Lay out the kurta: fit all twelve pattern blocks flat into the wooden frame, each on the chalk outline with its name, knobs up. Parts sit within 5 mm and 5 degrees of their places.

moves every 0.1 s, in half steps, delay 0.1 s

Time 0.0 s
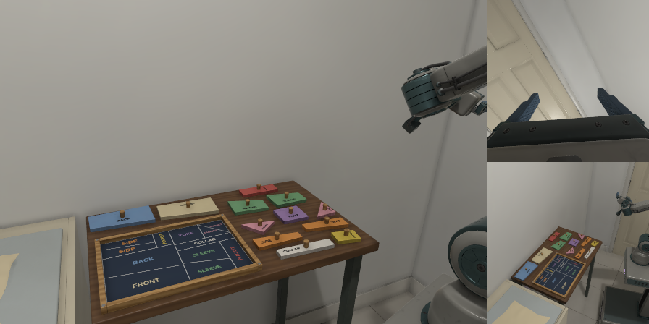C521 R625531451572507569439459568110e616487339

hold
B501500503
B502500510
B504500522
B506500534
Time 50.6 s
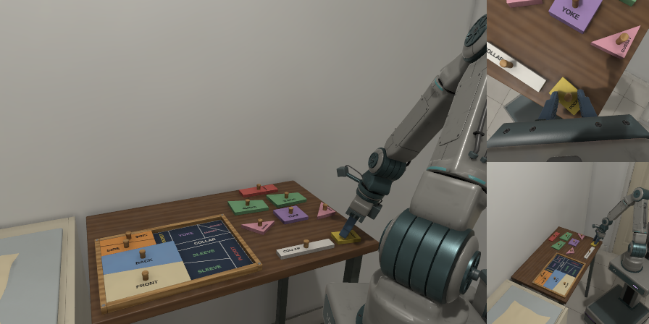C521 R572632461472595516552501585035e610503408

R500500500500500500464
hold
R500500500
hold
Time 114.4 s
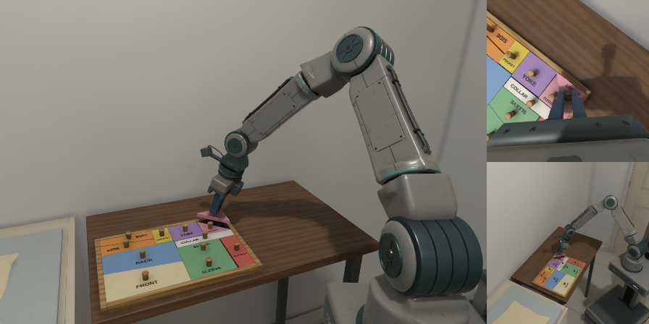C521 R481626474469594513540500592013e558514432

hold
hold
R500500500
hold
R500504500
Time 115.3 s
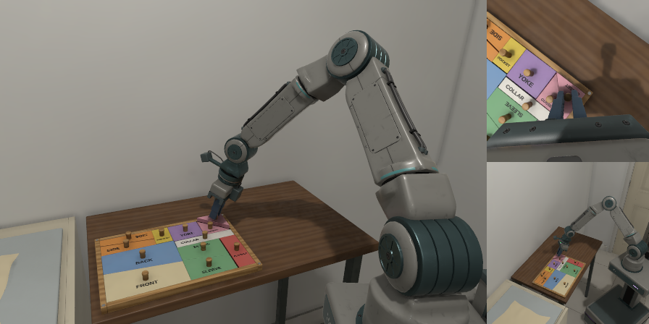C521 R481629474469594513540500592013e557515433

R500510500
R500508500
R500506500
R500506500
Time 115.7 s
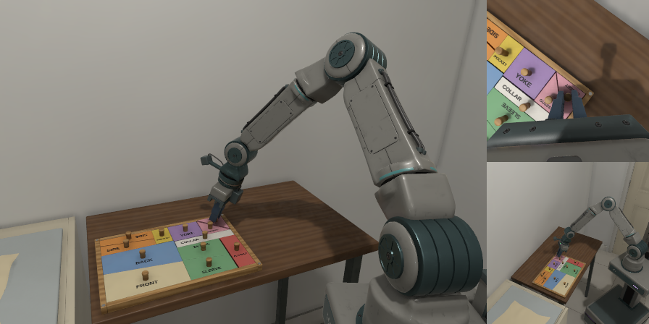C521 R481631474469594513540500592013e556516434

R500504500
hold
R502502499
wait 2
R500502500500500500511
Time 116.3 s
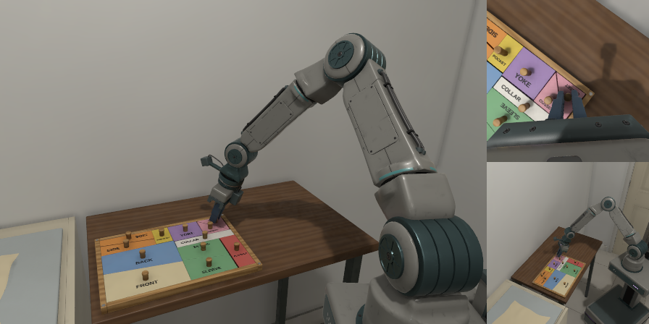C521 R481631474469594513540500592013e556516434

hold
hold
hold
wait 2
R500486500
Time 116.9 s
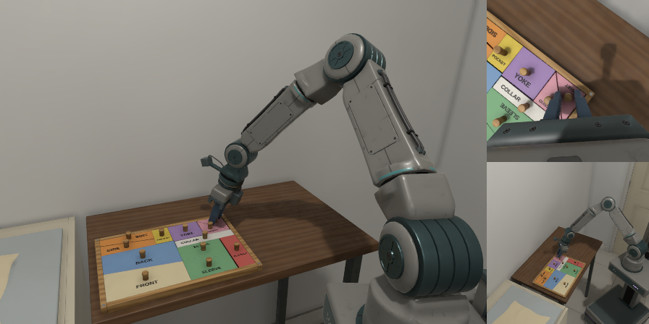C521 R481631474469594513540500592024e556516434

R502468499
R503444497
R505426491499498498540
R517410478500500500540
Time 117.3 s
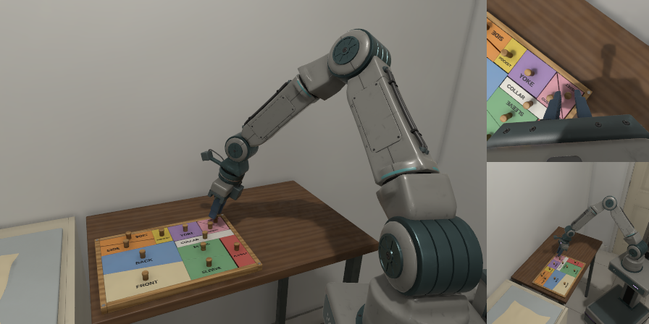C521 R482625474469594514540500592024e558513432

R531404459500500500540e551442440
R547406440500500500540
R557416427500500500535
R557436423
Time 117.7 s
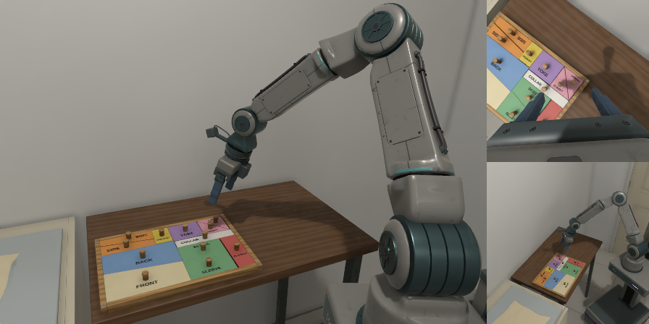C521 R489604464469594514540500592110e570498414

R555456428
R539480448
R526494468
R511500485
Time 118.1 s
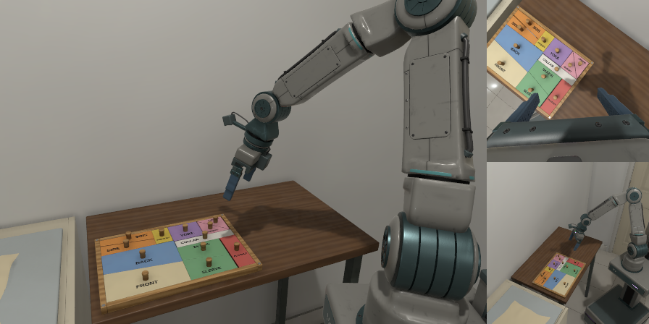C521 R499596452469594514540499592110e575491402

hold
hold
hold
hold
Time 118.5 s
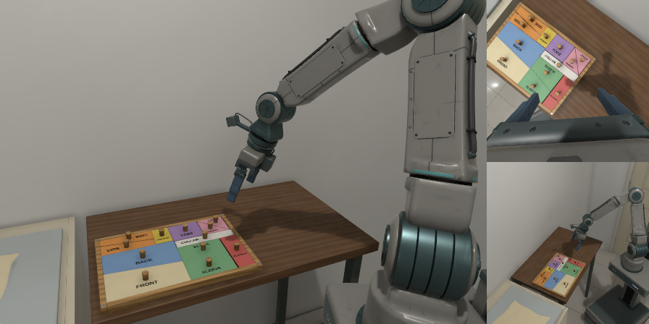C521 R500596450469594514540500592110e576490400

hold
hold
hold
hold
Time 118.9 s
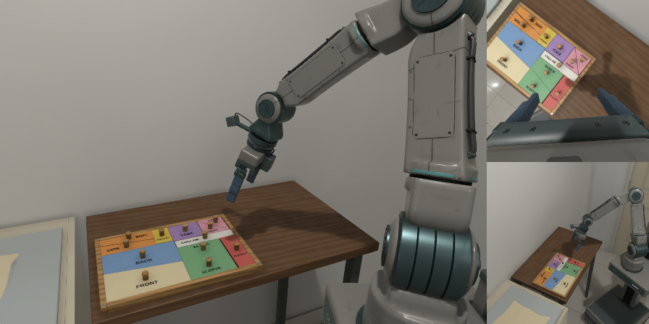C521 R500596450469594514540500592110e576490400

hold
hold
hold
hold
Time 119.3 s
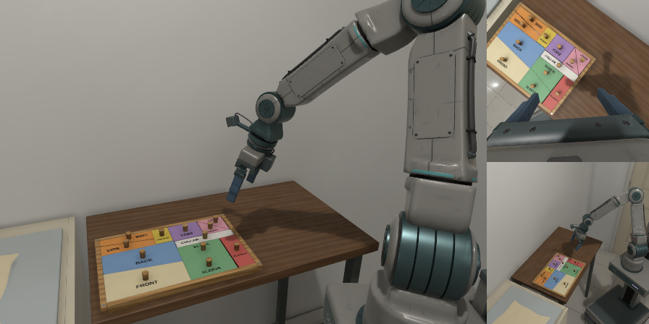C521 R500596450469594514540500592110e576490400

done
